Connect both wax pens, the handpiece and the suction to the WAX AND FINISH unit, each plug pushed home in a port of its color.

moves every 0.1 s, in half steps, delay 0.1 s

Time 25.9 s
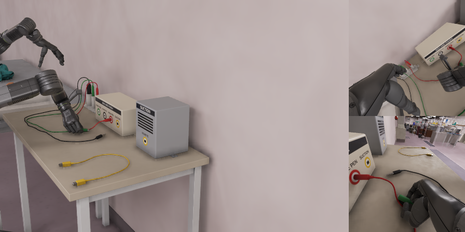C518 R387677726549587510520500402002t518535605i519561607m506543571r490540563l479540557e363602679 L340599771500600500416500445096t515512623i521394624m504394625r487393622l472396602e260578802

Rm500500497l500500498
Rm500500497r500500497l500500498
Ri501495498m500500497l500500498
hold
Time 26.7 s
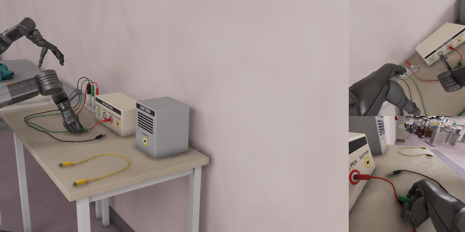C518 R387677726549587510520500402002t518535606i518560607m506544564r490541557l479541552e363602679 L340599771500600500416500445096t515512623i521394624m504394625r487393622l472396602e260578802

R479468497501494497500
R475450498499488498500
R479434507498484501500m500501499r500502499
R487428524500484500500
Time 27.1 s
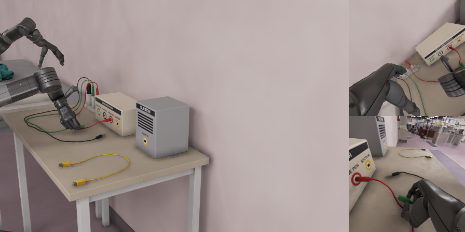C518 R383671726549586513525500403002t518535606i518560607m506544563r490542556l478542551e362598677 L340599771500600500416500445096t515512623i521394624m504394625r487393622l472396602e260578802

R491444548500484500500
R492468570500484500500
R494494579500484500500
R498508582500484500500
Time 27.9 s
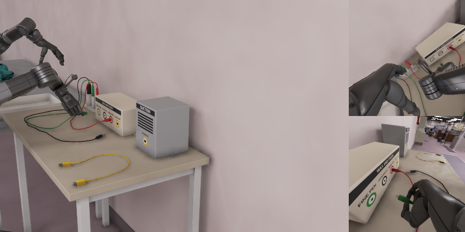C518 R383664754544587524548500412003t518535606i518560607m506545562r490543556l478542551e354599693 L340599771500600500416500445096t515512623i521394624m504394625r487393622l472396602e260578802

R527502521502488499500
R520500511502492499500
R511500506
R505500502
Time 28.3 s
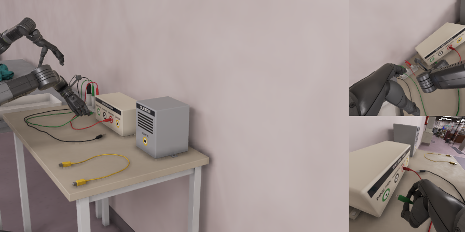C518 R388665759542587527554500416003t518535606i518560607m506545562r490543556l478542551e354600693 L340599771500600500416500445096t515512623i521394624m504394625r487393622l472396602e260578802

R502498499
hold
hold
hold
hold
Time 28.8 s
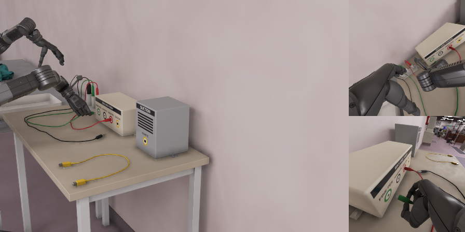C518 R389665759542586528555500416003t518535606i518560607m506545562r490543556l478542551e354600694 L340599771500600500416500445096t515512623i521394624m504394625r487393622l472396602e260578802

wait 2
R506498504500496500500
R513498509500492500500
R515498513498490501500
R514498511500490500500
R512498508500494500500
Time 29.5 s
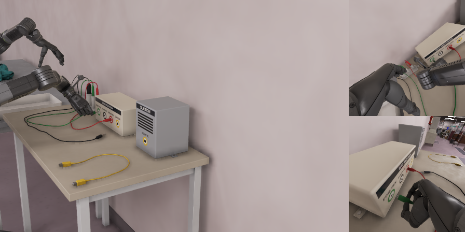C518 R391665761540587529559500419003t518535606i518560607m506545562r490543556l478542551e354601694 L340599771500600500416500445096t515512623i521394624m504394625r487393622l472396602e260578802

R509498505
R506496504
R505496502
hold
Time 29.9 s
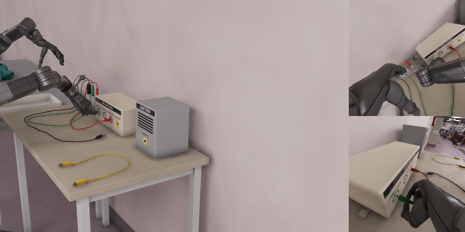C518 R393665763539587530561500421003t518535606i518560607m506545562r490543556l478542551e354602695 L340599771500600500416500445096t515512623i521394624m504394625r487393622l472396602e260578802

hold
hold
Rt502510495i502490495m500499502r500499501l501499501
R500498500t502517491i503484491
R501498502t503520488i504481488m500500501
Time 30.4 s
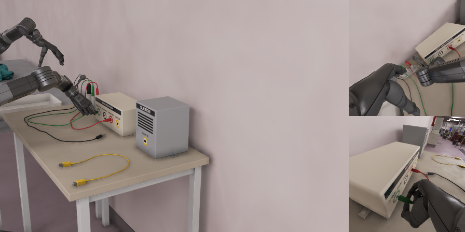C518 R394665763539587530561500421002t517535605i518560607m506545563r490543556l478542551e354602695 L340599771500600500416500445096t515512623i521394624m504394625r487393622l472396602e260578802

R503498503
R504498505i504480487m500501499r500501499l500501499
R507498506
R508500507
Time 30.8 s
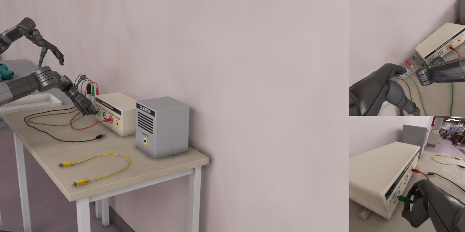C518 R395665764540587530560500420001t517537605i518561607m506545563r490543556l478542551e353602695 L340599771500600500416500445096t515512623i521394624m504394625r487393622l472396602e260578802

R509498509
R509498509
R509496511
R509498511
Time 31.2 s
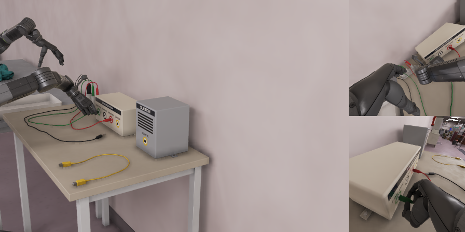C518 R395665764540587530560500420001t516537605i518561607m506545563r490543556l478542551e353603696 L340599770500600500416500445096t515512623i521394624m504394625r487393622l472396602e260578802

R509498509
R508496507502498499500
hold
hold
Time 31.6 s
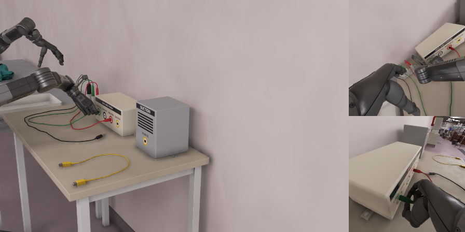C518 R396665765540587530560500420001t516537605i518561607m506545563r490543556l478542551e353604697 L339599770500600500416500445096t515512623i521394624m504394625r487393622l472396602e260578802

R503496503
R500496500
R497496497
R494496496
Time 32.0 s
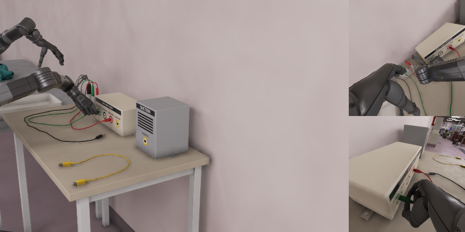C518 R396665765540587530560500420001t516537605i518561607m506545563r490543556l478542551e353603696 L340599771500600500416500445096t515512623i521394624m504394625r487393622l472396602e260578802

hold
hold
R497496499t503514493i503484491
R500496500t501505498i501494498
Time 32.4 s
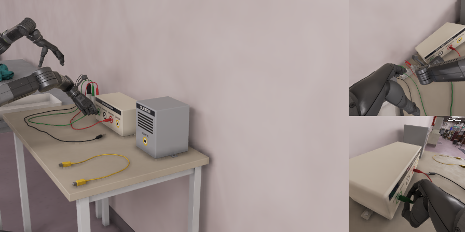C518 R396665765540587530561500420001t517537605i518561607m506545563r490543556l478542551e354603696 L340599771500600500416500445096t515512623i521394624m504394625r487393622l472396602e260578802

Rt500499500i499500500
Rt499499500i499501500
R500498500t500498499i500502499
R497494497t500498500i500502499
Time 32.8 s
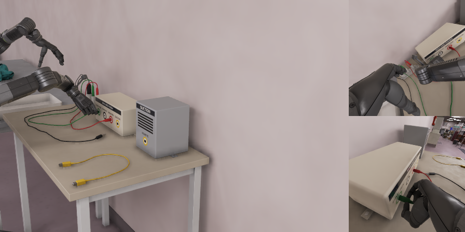C518 R396665765540587530561500421004t517535606i518562608m506545563r490543556l478542551e353603696 L340599771500600500416500445096t515512623i521394624m504394625r487393622l472396602e260578802

R492480493500496500500t500493500i499505499m500499502r500499501l500499501
R486466489500492500500t499489502i498511500m500499505r500500503l500500503
R482460484500490500500t498486502i498514500m500498507r500499504l500499504e502462479
R478462479500490500500t499489502i499510500m500499507r500497504l501497504
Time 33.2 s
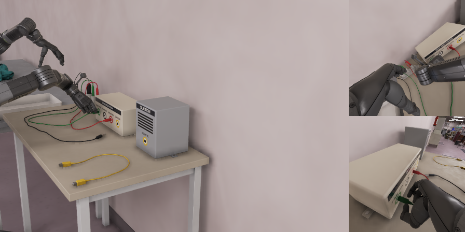C518 R394661764538587532564500423016t517526606i517571608m506544566r490543558l478542553e354597692 L340599771500600500416500445096t515512623i521394624m504394625r487393622l472396602e260578802

R473466479500490500500t499492500m500500506r500498506l501498505
R473472479500492500500r500500504
R477476484500492500500t500498499m500500502r500500504
R485482487500492500500l500500502
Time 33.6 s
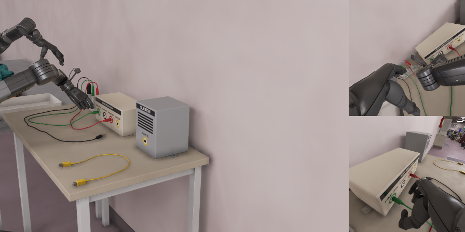C518 R388654760536587534569500427029t515517607i516578607m506544573r490541564l479539558e355591687 L340599771500600500416500445096t515512623i521394624m504394625r487393622l472396602e260578802

R490490492500494500500
hold
hold
hold
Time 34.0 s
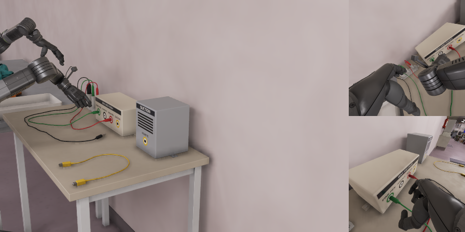C518 R387652759535587536571500430029t516516607i516578607m506543574r490540566l479539560e355590685 L340599771500600500416500445096t515512623i521394624m504394625r487393622l472396602e260578802

hold
R506500480500496500500
R512502464500494500500
R510500469500494500500
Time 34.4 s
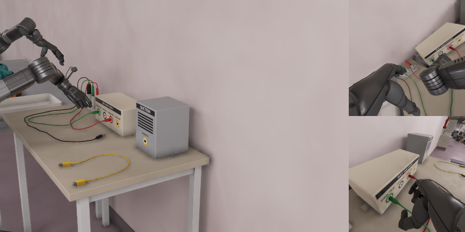C518 R387653757535587536572500431029t516516607i516578607m506543574r490540566l479539560e356590684 L340599771500600500416500445096t515512623i521394624m504394625r487393622l472396602e260578802

hold
hold
hold
R497498499
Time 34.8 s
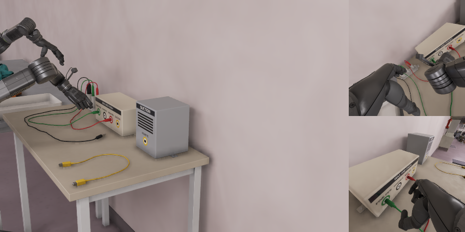C518 R388653754534587537574500433029t516516607i516578607m506543574r490540566l479539560e357589680 L340599771500600500416500445096t515512623i521394624m504394625r487393622l472396602e260578802

hold
R500498496
R503500492501500502500
R507508486500496504500e515516484
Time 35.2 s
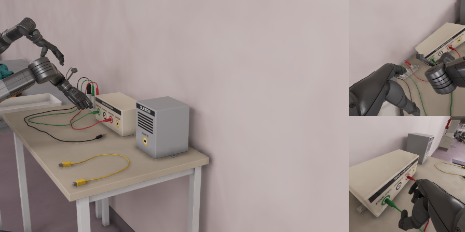C518 R388653754534587537574500432029t516516607i516578607m506543574r490540566l479539560e357589679 L340599771500600500416500445096t515512623i521394624m504394625r487393622l472396602e260578802

R512516477499494507500e525524467
R517522466500492509500e533534452
R522524457502490510500e535536438
R526528446502488510500e539548425
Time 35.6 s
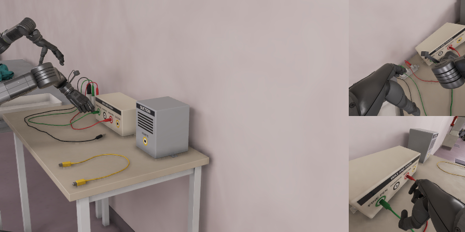C518 R391657749527589538577504436029t516516607i516578607m506543574r490540566l479539560e362593673 L340599771500600500416500445096t515512623i521394624m504394625r487393622l472396602e260578802

R527530437503488507500e537554413
R530528430505488506500e531558403
R531526422504488505500e523560395
R532520415504488500500e513562393
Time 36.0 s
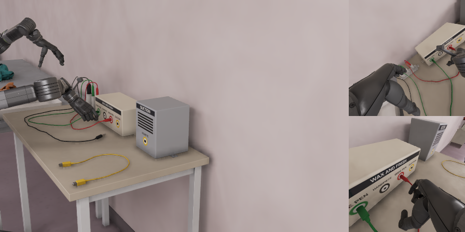C518 R397664736518589543582510444029t516516607i516578607m506543574r490540566l479539560e369604655 L340599771500600500416500445096t515512623i521394624m504394625r487393622l472396602e260578802

R531518409503490497500e502558389
R529512408502492495500e492552396
R526508407501494493500e483544400
R520504414500496491500e478536407
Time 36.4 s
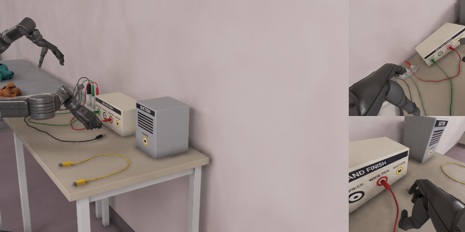C518 R403667717517587545586509450029t516516607i516578607m506543574r490540566l479539560e370616632 L340599770500600500416500445096t515512623i521394624m504394625r487393622l472396602e260578802

R516500420498498490500e475528421
R511496431498498490500e475522435
R507494447496498491500e479516448
R505494463497500493500
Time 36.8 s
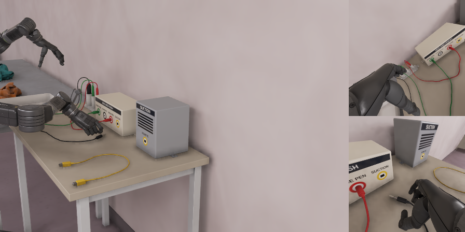C518 R407667700522587545587503451029t516516607i516578607m506543574r490540566l479539560e364622615 L340599770500600500416500445096t515512623i521394624m504394625r487393622l472396602e260578802

R502498479
hold
hold
hold
hold
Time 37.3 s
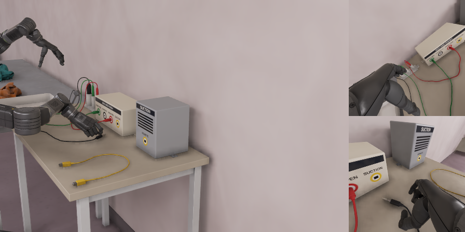C518 R408667696524587544587500451029t516516607i516578607m506543574r490540566l479539560e362623610 L340599770500600500416500445096t515512623i521394624m504394625r487393622l472396602e260578802

hold
hold
R496496502
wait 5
R496498502
hold
hold
hold
R505508511499498498500t501505499i500495500
R512518521
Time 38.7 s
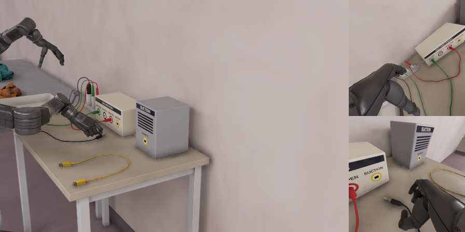C518 R408667697524587544587500451029t516516607i516578607m506543574r490540566l479539560e362623610 L340599770500600500416500445096t515512623i521394624m504394625r487393622l472396602e260578802

R513524523t501505500i501495500
R510524522i500495500
R507526516t500502500i500495500
R503524512502498499500i500495500
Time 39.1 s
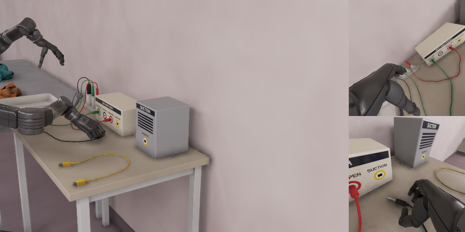C518 R411672701524587543588500452021t517522606i517572607m506543574r490540566l479539560e364625615 L340599770500600500416500445096t515512623i521394624m504394625r487393622l472396602e260578802

R501516506t500501500i500495500
R499508503t501503500i501495500
R499502503t501504500i501495500
Rt501504500i501495500
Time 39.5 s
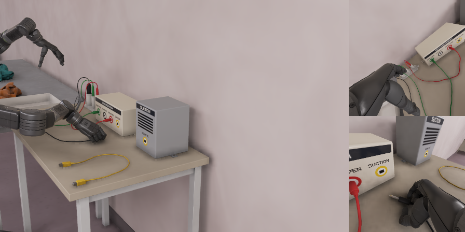C518 R412677703524586544588500453016t517524606i517566608m506543574r490540566l479539560e365627616 L340599770500600500416500445096t515512623i521394624m504394625r487393622l472396602e260578802

Rt500504500i500495500
Rt500503500i500495500
Rt500503500i500495500
Rt500504500i501495500
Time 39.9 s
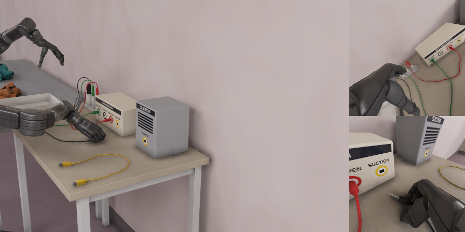C518 R412677703524586544588500453008t517529606i518560608m506543574r490540566l479539560e365627616 L340599770500600500416500445096t515512623i521394624m504394625r487393622l472396602e260578802

Rt500504500i500497500
Rt500501499i500499499
Rt501503498i501496497m500500498r500500498l500500498
Rt500504497i501495496m500500497r500500497l501500497
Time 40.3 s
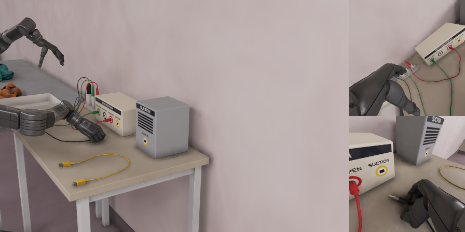C518 R412677703524586544588500453004t517531607i518558609m506543574r490540566l479539560e365627616 L340599770500600500416500445096t515512623i521394624m504394625r487393622l472396602e260578802

Rt500504498m500500497
Rt500504498i501493497m500500497r500500497l501501497
Rt500501500i501496499m500500497r500500497
R496488500m500500497l500500498
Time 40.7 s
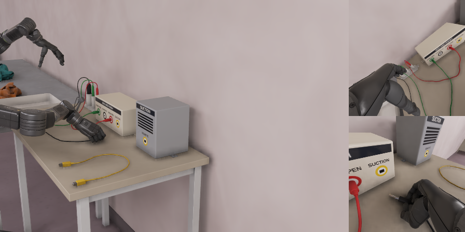C518 R412677703524586544588500453003t518533606i518558608m506543570r491540562l479540556e365627616 L340599770500600500416500445096t515512623i521394624m504394625r487393622l472396602e260578802

R492478501500502500500t500500499m500500497r499501498l500500498
R488460503500508500500m500501499
R483446510500514500500
R473436519500518500500
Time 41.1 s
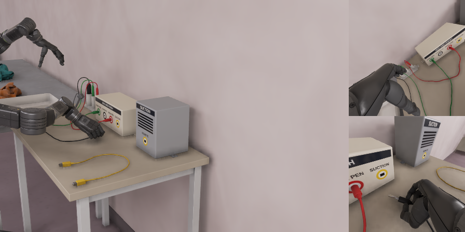C518 R410672703526586544586500449004t518532606i519558608m506544567r490541559l479540554e365626617 L340599770500600500416500445096t515512623i521394624m504394625r487393622l472396602e260578802

R465434529499518498500l500500501
R456450544497518499500
R449470556498518501500t500502499i501495497r500501500
R446488564500518500500m500500499r500501499l500500499e516486598
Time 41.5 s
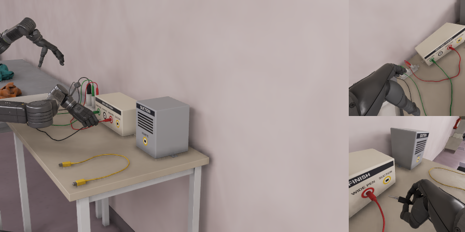C518 R402660712532586539578499437004t518532606i519558608m506544567r490541560l478540554e370621632 L340599770500600500416500445096t515512623i521394624m504394625r487393622l472396602e260578802

R447498568500518500500t499501500i500496498e510476601
R452506572500518500500r500501500l501500500e504464606
R459512574500518500500m500500501r500500501e496462607
R476514572500518500500t500501499e487462602
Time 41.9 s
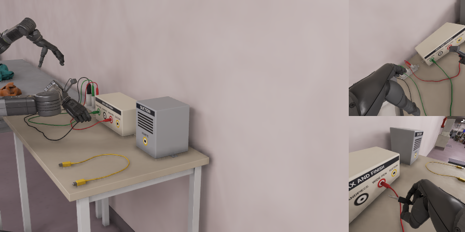C518 R393661725536586535570499428004t517532607i518558608m507544566r490542559l478540554e371617648 L340599771500600500416500445096t515512623i521394624m504394625r487393622l472396602e260578802

R493516571500518500500e481468599
R509514559500518500500e479476584
R518510545500518500500t500502499e481482564
R520502526501512502500i501495497m500500499r500500499l500500499e487490539
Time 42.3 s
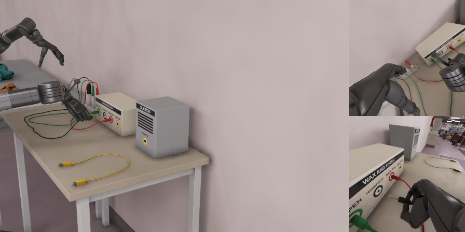C518 R393665739541586529559499420004t517532607i518558608m507544567r490542560l479540554e368610668 L340599771500600500416500445096t515512623i521394624m504394625r487393622l472396602e260578802

R517498514503506501500t500503498m500500498l500501499
R511496506502502499500r500501498
R503500503l500501499
R501500502
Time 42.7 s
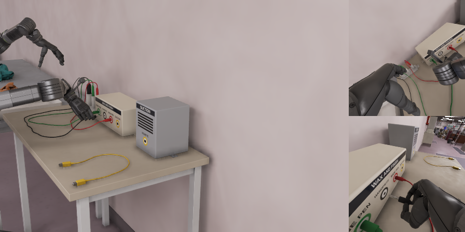C518 R397665742542586528556500417003t518533607i518558608m507544566r490542558l478541553e366609674 L340599771500600500416500445096t515512623i521394624m504394625r487393622l472396602e260578802

R500498500
hold
hold
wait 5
R500498496
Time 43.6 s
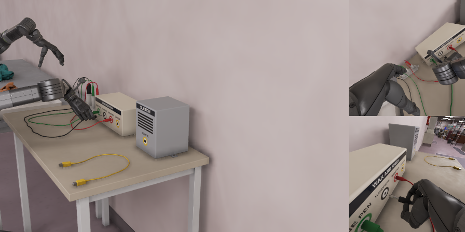C518 R397665742542586528556500417003t518533606i518558608m507544565r490543558l478541553e366609674 L340599771500600500416500445096t515512623i521394624m504394625r487393622l472396602e260578802

hold
hold
hold
R503498501498502501500
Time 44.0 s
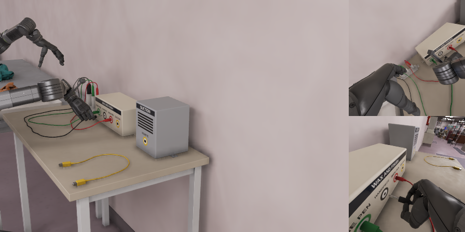C518 R397665742542586528556500417003t518533606i518558608m507544565r490543558l478541553e366609674 L340599771500600500416500445096t515512623i521394624m504394625r487393622l472396602e260578802

R508498503498504501500
R509498505499504503500
R509498505
R509498505500502500500
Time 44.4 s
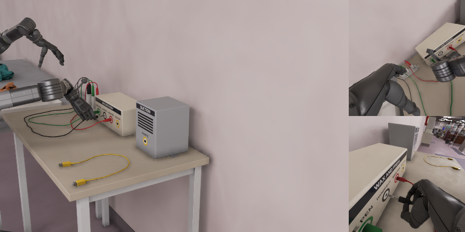C518 R399665743541587526554500416003t518533606i518558608m507544565r490543558l478541553e366610675 L340599771500600500416500445096t515512623i521394624m504394625r487393622l472396602e260578802

R509498505
R509498505
R509498505500500500500
R509498505
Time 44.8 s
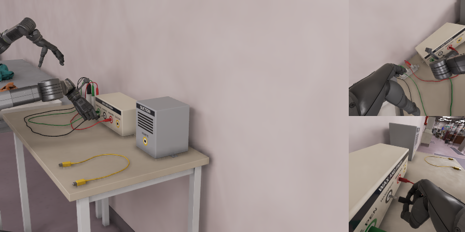C518 R401665744542587526553500415003t517533606i518558608m507544565r490543558l478541553e365610677 L340599771500600500416500445096t515512623i521394624m504394625r487393622l472396602e260578802

R506496504
R503496503t500500499i501496498
Rm500500501r500499501l501499501
R499498498
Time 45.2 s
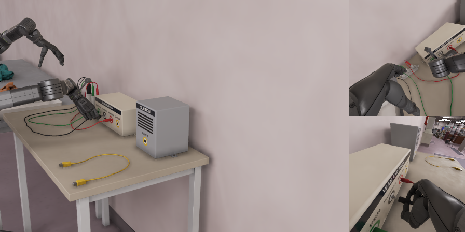C518 R403665745542587526553499415004t517532606i518558608m507544565r490543558l478541553e365610678 L340599771500600500416500445096t515512623i521394624m504394625r487393622l472396602e260578802

Rm500500502r500499502
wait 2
R500498500t500504498i501494497l500500501
R503498503t501507497i502490495m500500499r500500499l500501500
R507498506t501509496i502489494m500500498r500501498l500501499
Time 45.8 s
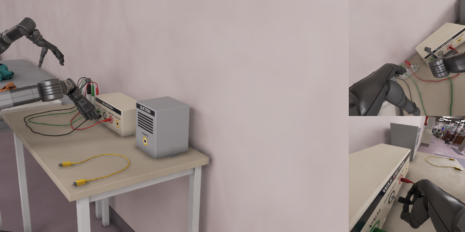C518 R403665745542587526553500415004t517532606i519558608m507544567r490541560l479540554e365610678 L340599771500600500416500445096t515512623i521394624m504394625r487393622l472396602e260578802

R510496508m500500497l500501498
R513498509t502511495i502486493m500500497r500501498
R516498510t502513493i503484491m500501498r499501498l500500498
R513498509t502515492i503483489
